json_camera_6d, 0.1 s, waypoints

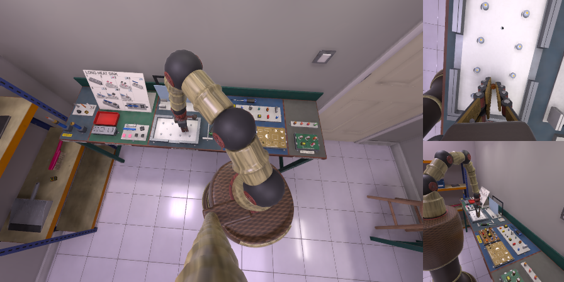R -186 -85 1134, -3 35 94, -13 -93 34, 10. Base. Camera 1050, 0 -36 -93
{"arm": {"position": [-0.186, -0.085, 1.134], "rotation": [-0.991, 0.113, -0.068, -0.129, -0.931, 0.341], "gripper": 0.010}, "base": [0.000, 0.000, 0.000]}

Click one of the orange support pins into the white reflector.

{"arm": {"position": [-0.188, -0.085, 1.134], "rotation": [-0.991, 0.112, -0.071, -0.130, -0.930, 0.344], "gripper": 0.015}, "base": [0.000, -0.001, 0.000]}
